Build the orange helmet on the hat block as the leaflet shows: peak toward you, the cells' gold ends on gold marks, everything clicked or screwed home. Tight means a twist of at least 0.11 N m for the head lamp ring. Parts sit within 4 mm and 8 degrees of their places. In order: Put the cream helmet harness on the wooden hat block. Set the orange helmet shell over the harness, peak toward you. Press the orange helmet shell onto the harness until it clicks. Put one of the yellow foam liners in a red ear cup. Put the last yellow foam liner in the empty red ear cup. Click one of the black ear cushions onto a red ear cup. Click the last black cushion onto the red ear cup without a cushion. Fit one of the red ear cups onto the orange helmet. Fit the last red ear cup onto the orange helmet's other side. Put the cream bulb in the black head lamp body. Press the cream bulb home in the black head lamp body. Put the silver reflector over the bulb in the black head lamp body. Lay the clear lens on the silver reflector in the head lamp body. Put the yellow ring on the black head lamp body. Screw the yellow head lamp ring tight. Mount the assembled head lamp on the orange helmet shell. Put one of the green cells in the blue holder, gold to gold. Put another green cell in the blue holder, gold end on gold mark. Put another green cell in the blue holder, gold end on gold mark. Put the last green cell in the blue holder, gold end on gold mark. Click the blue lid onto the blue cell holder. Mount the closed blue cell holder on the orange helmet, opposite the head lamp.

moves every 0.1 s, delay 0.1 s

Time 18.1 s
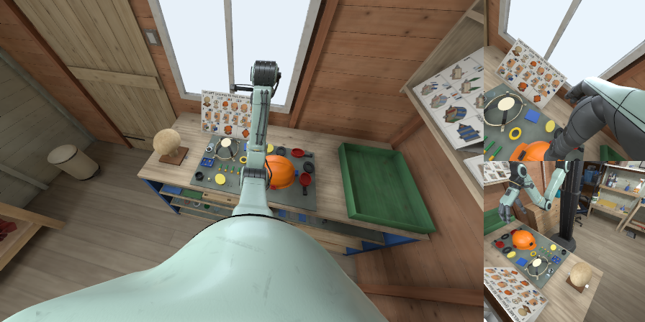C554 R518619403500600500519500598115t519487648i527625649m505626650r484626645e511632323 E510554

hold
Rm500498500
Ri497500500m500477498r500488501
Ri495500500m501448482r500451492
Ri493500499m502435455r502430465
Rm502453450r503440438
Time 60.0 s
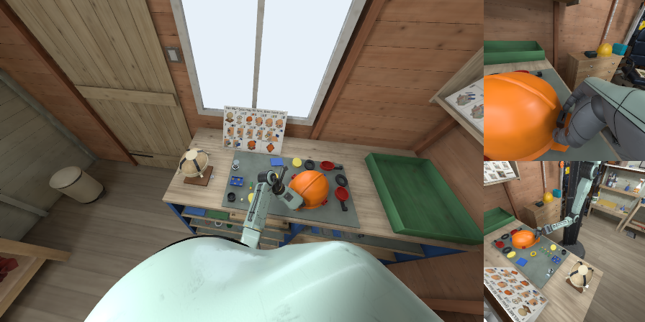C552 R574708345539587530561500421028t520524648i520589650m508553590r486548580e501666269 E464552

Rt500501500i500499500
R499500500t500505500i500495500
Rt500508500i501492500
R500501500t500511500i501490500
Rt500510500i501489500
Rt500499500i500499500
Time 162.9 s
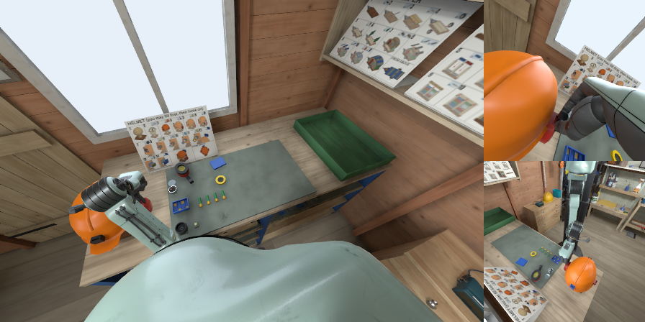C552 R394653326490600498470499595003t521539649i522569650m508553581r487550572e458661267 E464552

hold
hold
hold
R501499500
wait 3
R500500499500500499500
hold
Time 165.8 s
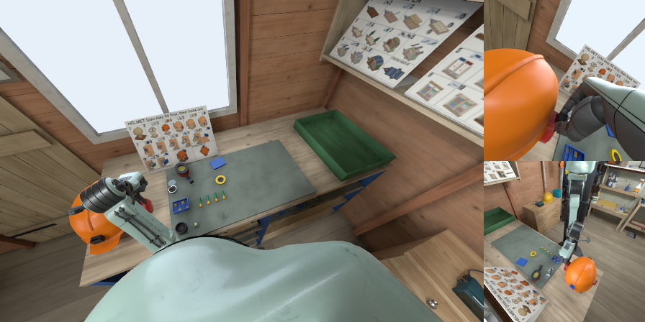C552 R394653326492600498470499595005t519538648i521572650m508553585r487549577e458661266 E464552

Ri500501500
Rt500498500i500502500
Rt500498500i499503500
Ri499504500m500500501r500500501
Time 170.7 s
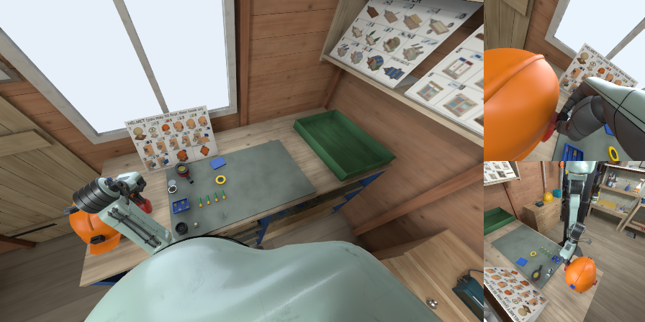C552 R393653326495600498473500596004t520540648i521573650m508553582r487549573e456661267 E464552

R500500500
hold
Rt500504499i500496499m500500499
R501500500
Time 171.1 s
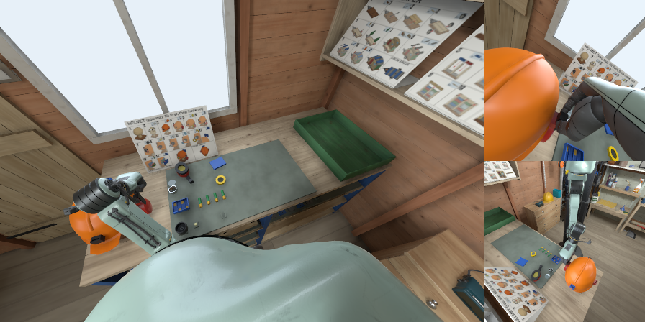C552 R393653326495600498473500596004t520540648i521573650m508553582r487550572e456661267 E464552

R500500501
R499500502r500500499
R498499500
R499500498
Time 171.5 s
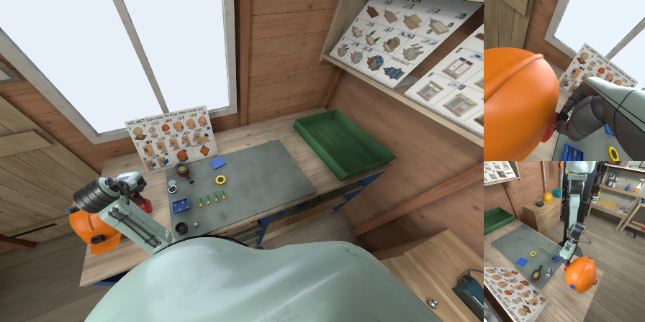C552 R393653326495600498473500596004t519540648i521572650m508553581r487550572e456661267 E464552

R501500497
R502500498t500503500i500497500
Rt500501500i500499500
R500499502t500499500i500500499
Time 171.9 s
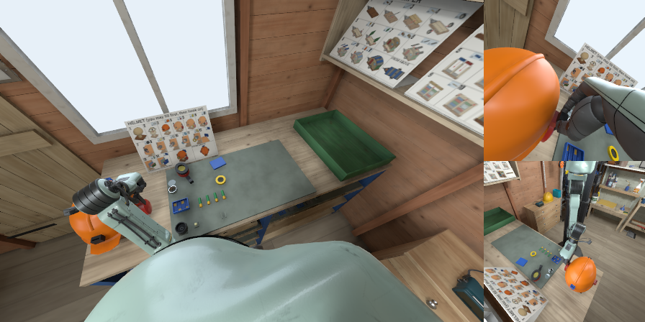C552 R393653325495600498473500596004t519540648i521573650m508553581r487550571e456661266 E464552

Ri500501500
Rt500499500i500501500
Rt500499500i500502500
Rt500497500i499503500
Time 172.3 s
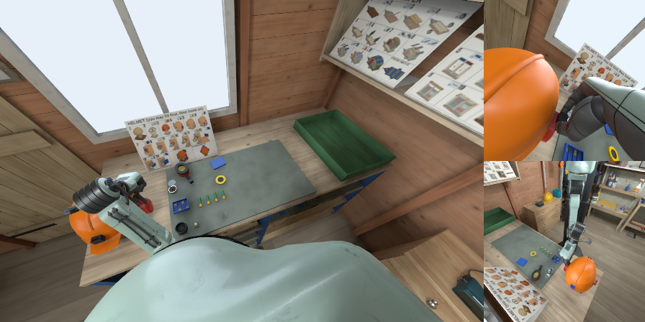C552 R393653326495600498473500596007t519538648i521574650m508553581r487550571e456661267 E464552

R500500500
hold
Rt501498500i500501500m500499504r500499504
Ri500502500m500498505r500499506
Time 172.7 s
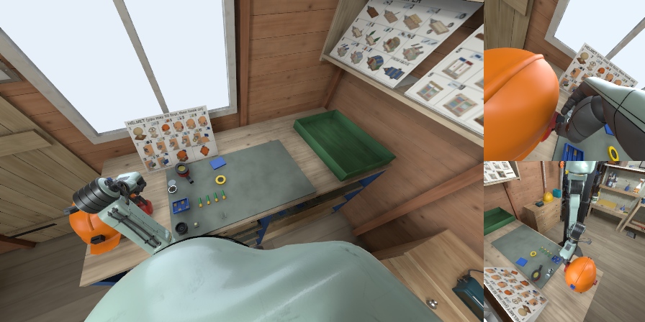C552 R393653326495600498473500596010t519536648i521577650m509553581r487550571e456661267 E464552

Rr500499506
Rt500499500m499499504r500499504
Rm499500503r500499503
hold
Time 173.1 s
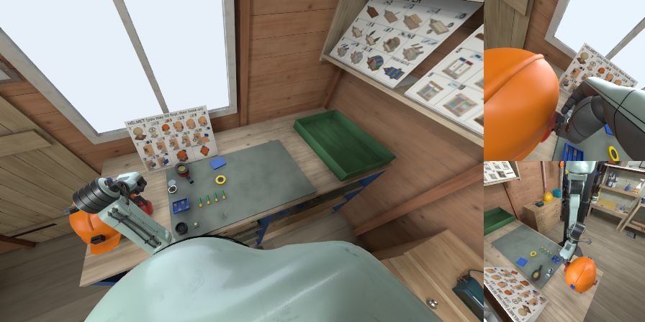C552 R393653326495600498473500596012t520534648i521579650m508551587r487548578e456661267 E464552

R501499500m500501502r500500501
R503497501
R506493503500499499500
R510489506500497499500m500501501
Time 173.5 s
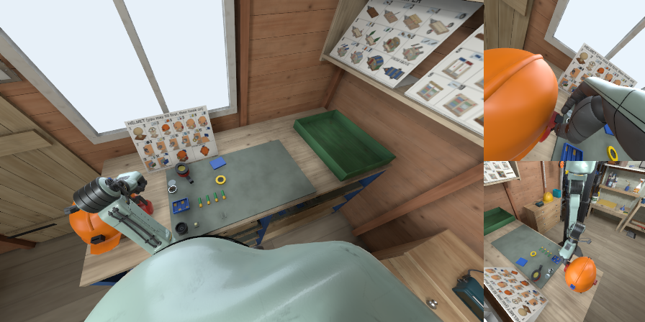C552 R394652326495600498473500596012t520534648i521579650m508552589r487548580e456660267 E464552

R512487511501493498500t499496500i499503500
R512487517501488496500t500496500i499504500
R511490523502482495500
R508497528503477495500
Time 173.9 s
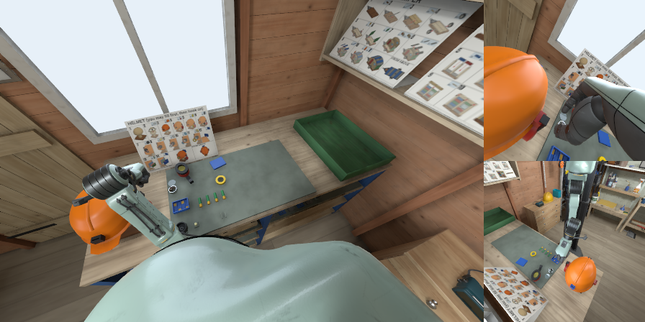C552 R400647332500600499459501591018t519531648i520582650m508553590r487548580e455659272 E464552

R505502531504475494500
R504506531505474494500
R504508531506473495500
R505510531506473496500
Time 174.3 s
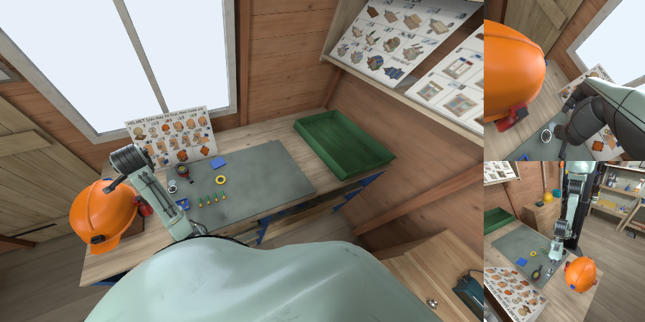C552 R403648346508599507427501568019t520530648i520583650m508553590r487548580e458656281 E464552

R508512529506473497500
R511514527507473498500
R514516524508473498500
R518517521508474499500
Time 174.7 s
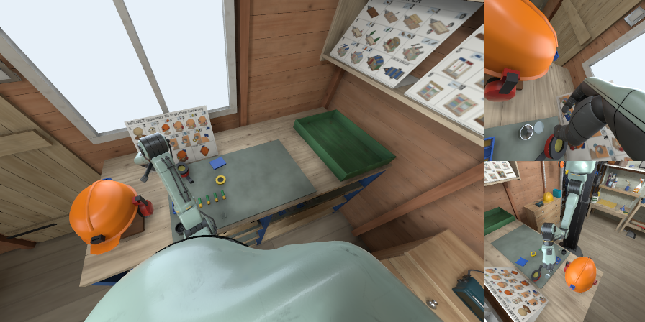C552 R407653359508597521405501532019t520530648i520583650m508553590r487548580e463655288 E464552

R522518516508474500500
R526520511508473500500
R528521507507473501500
R528521504507473502500
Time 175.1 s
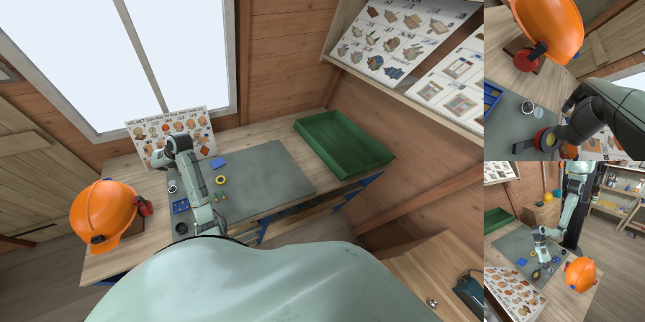C552 R417662366497594534400500491019t520530648i520583650m508553590r487548580e472657289 E464552

R528522501507473502500
R527523499507474502500
R524524499506477503500
R518523499505481503500
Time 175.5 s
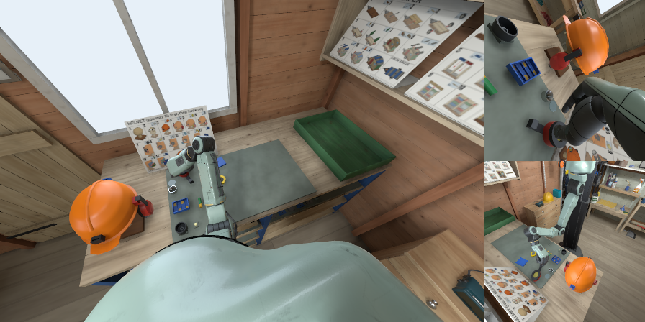C552 R428672366478589539412500452019t520530648i520583650m508553590r487548580e481658288 E464552

R512520499503486501500
R506515500502492500500
R502509500501496500500
hold
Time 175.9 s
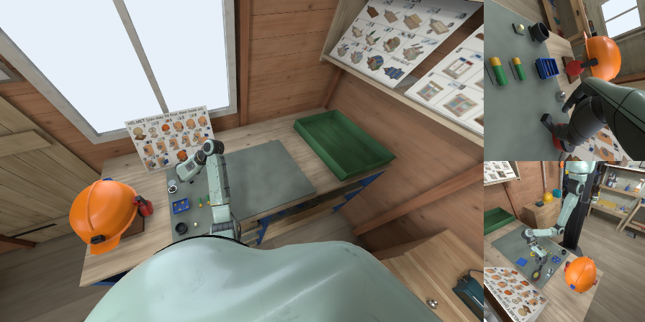C552 R432679366468587539423500437019t520530648i520583650m508553590r487548580e484659288 E464552

R500501500
hold
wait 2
R500504500
R500510500500499500500
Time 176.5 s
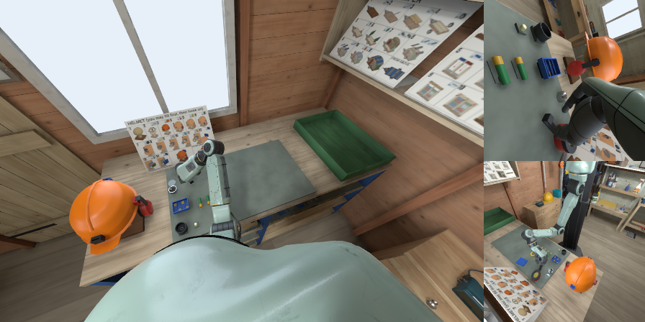C552 R432680366468587539423500436019t520530648i520583650m508553590r487548580e484659288 E464552

R500517500
R500520501
R501518500
R501512500
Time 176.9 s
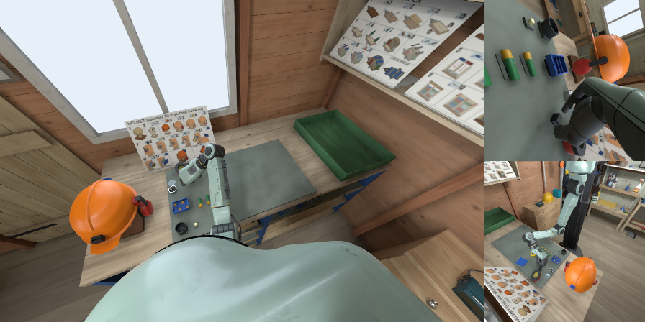C552 R432688366468587538424500435019t520530648i520583650m508553590r487548580e484660286 E464552

R500508500
R500504500
R500502500
Rt500501500i500499500
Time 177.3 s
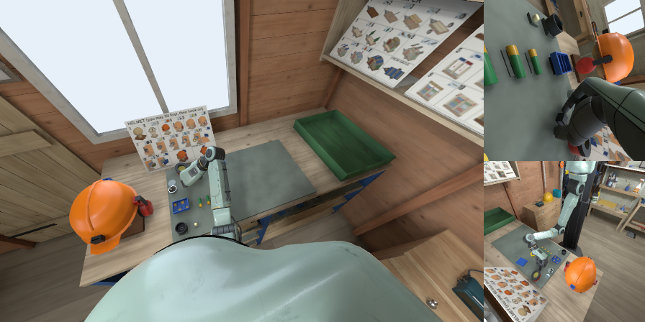C552 R432691366468587538424500436019t520530648i520583650m508553590r487548580e484660286 E464552

Rt500505500i501495500
hold
R500502500i501495500
Rt500503500i501494500
Rt500503501i501494500
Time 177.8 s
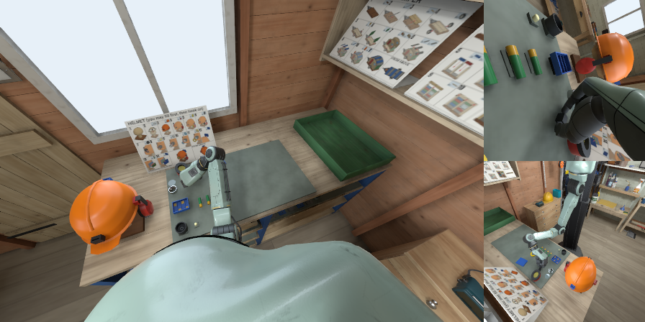C551 R432691366468587538424500435013t520535648i520580650m508552590r487548580e484660286 E464552

Rt500503500i501493499
Rt500504500i501491499
Rt499505500
Ri501493500
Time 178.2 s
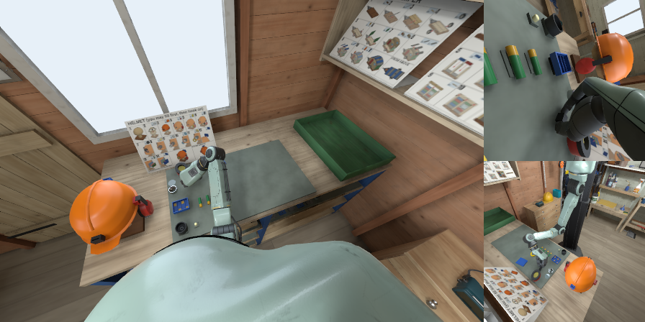C551 R432690366467587538424500435007t520539649i521576651m508552590r487548580e484660286 E464552

Rt499500500i501496499
Rt500503499i501493498m500500499r500500499
Rt501504498i501492497m500499496r500500496
Rt501506498i501491498
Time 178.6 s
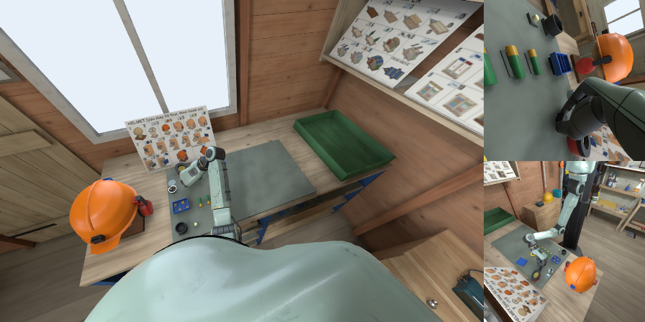C551 R432690366467587538424500435005t519540649i521575651m508553589r487548579e484660286 E464552

Ri501492498m500500496r500500496
Rm500500496r500500497
Rm500500496r500501497
Rm500500496
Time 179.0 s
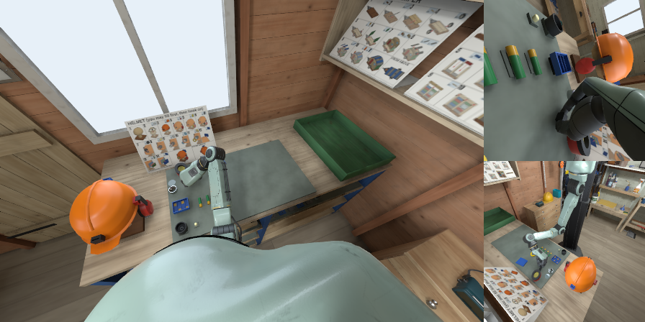C551 R432690366468587538424500436004t520540648i521574651m508552584r487548574e484660286 E464552

hold
Rm500501498r500501498
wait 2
R500499501501500501500
R500494501502500502500
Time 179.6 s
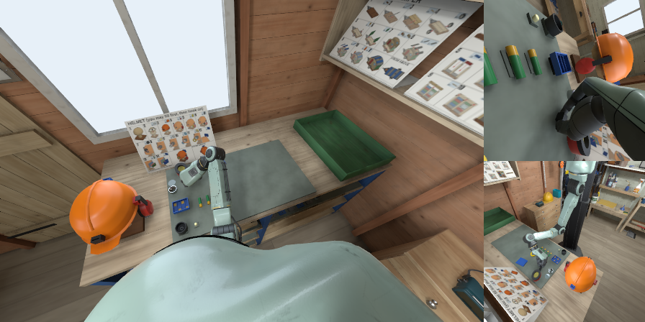C551 R432690366467586538424500436004t520540648i521573650m508553580r487550571e484660286 E464552

R499486501505500503500t500504499i501495499
R498479501507500505500m500500501r500500501
R498477503507499506500
R496477505507499507500r500500502
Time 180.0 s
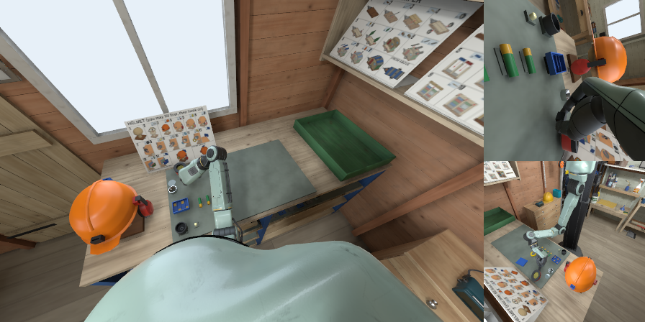C552 R432683367462581545424500435004t520540648i521572650m508553581r487550571e485661284 E464552

R494478507507500507500t501504499m500500501
R493478508508500507500
R492479509508500507500
R491481510508500507500
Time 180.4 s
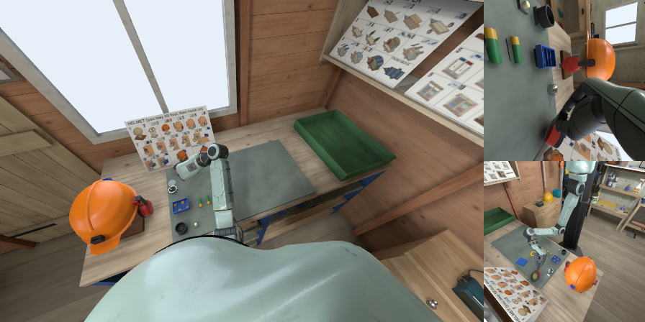C552 R429673370454571554424500435003t520540648i522572650m508553582r487550573e486661284 E464552

R490483512508500507500
R489483512508500507500
R491482509507500506500
R494480506504500504500
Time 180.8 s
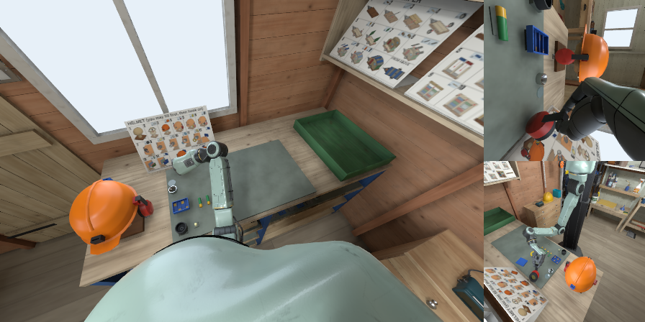C552 R424665376448559561424500435003t520540648i522571650m508553582r487550573e486661285 E464552

R497478503502500502500
R499478501t500505499
R500483500r500500499
R500489500i500496499m500500499
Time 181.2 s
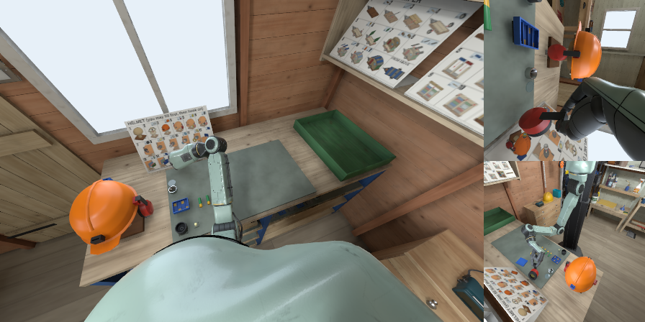C552 R423655377446556563424500435003t520541648i522571650m508553582r487550573e485659288 E464552

R500495500
R500498500r500500499
hold
hold
R500494500500502500500
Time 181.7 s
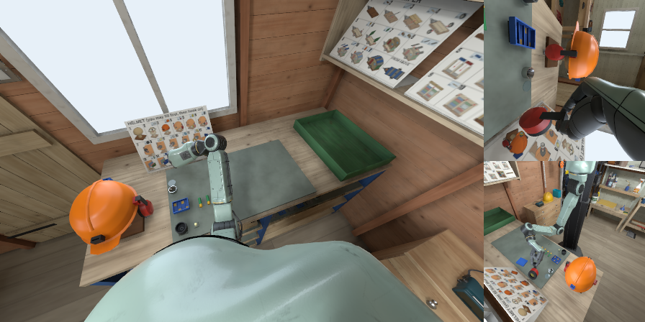C552 R423653377446556563424500435003t520541648i521572650m508553581r487550572e485658289 E464552

R499486500500504500500
R497474499499507499500
R495464499498510499500
R491456499497512498500
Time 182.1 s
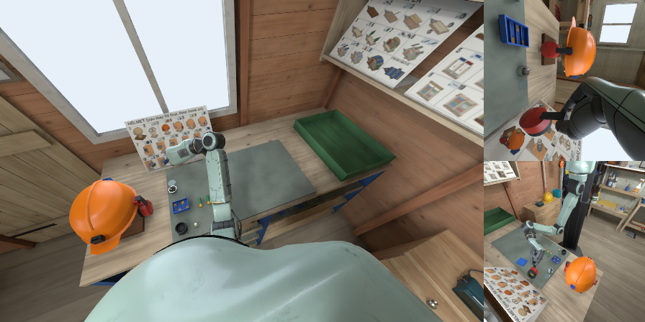C552 R422647377451557566420500440003t520541648i521572650m508553581r487550571e484658290 E464552

R485452498497514498500
R478452497497515498500
R472456494497515499500
R465462491497515499500
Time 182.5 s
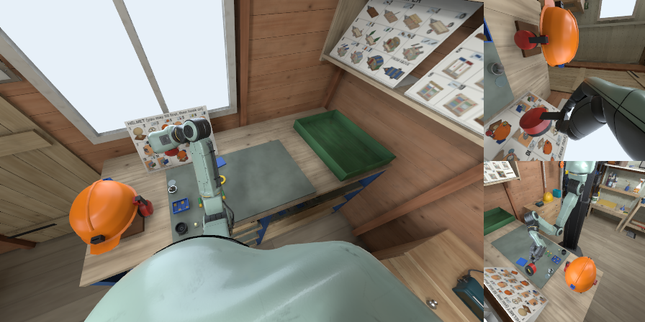C552 R416627377467562571409500458003t520541648i521572650m508553581r487550571e476652298 E464552

R459468488497515499500
R455474485497515499500
R452479482497515499500
R451484479497514500500
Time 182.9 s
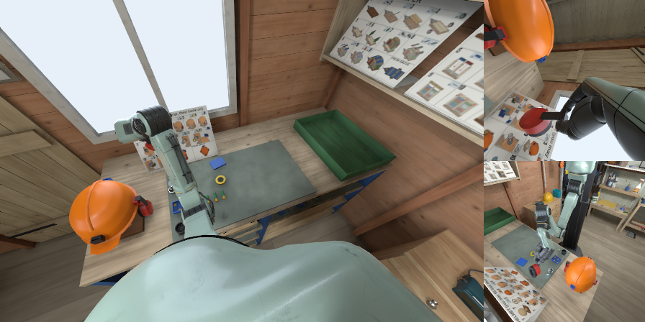C552 R400612373485566573402500481003t520541648i521572650m508553581r487550571e458644302 E464552

R451488478497514500500
R452491476498515500500
R452493474498515500500
R452495473497514500500
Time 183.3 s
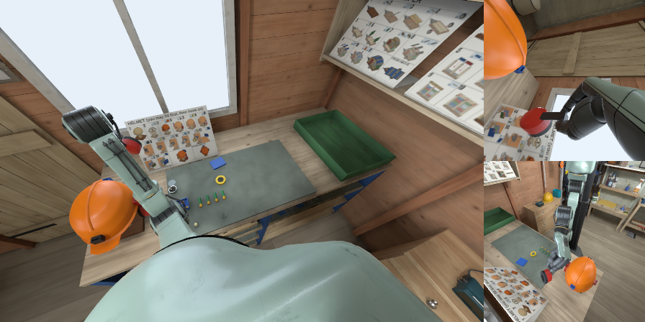C552 R379607363503570571400500504003t520541648i521572650m508553581r487550571e438637295 E464552

R453496472497514500500
R454498470497515501500
R455500469497514501500
R457501467497514501500
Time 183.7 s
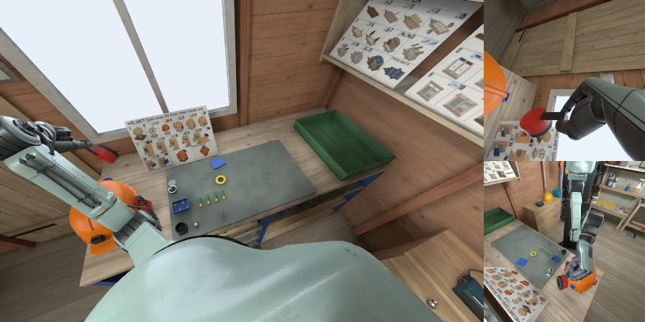C552 R359605351518574564404500527003t520541648i521572650m508553581r487550571e421629284 E464552

R459503466497514501500
R460505464497514501500
R462507463498514501500
R465510462498514502500
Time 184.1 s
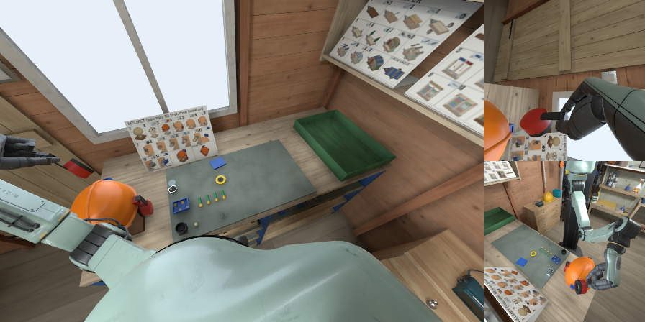C552 R340606336530578555413500548003t520541648i521572650m508553581r487550571e408619272 E464552

R467513461497514502500
R471517461497514502500
R476521462498514503500
R482528465498514504500
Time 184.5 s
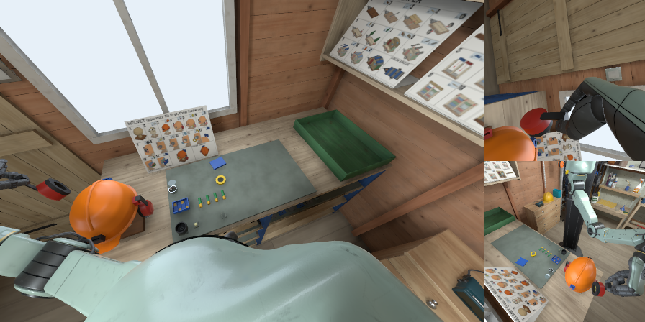C552 R326611318540581543426501567003t520541648i521572650m508553581r487550571e399608261 E464552

R489535470497514504500
R496542478497515503500
R502546485498515503500
R507548491498514504500
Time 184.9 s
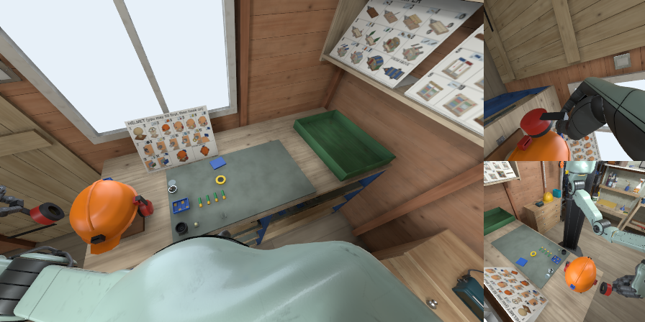C551 R320627305545584531443500582003t520541648i521572650m508553581r487550571e396603254 E464552

R510547497498513504500
R512539501498511503500
R512530503498509502500
R510518504499506501500
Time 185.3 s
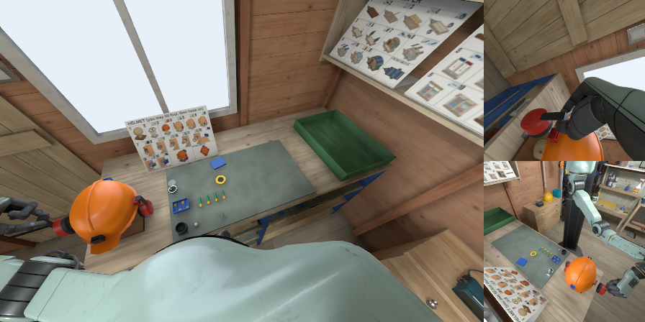C552 R324647302546587519461500592003t520541648i521572650m508553581r487550571e398608254 E464552

R507509503
R504502501500501501500
hold
hold
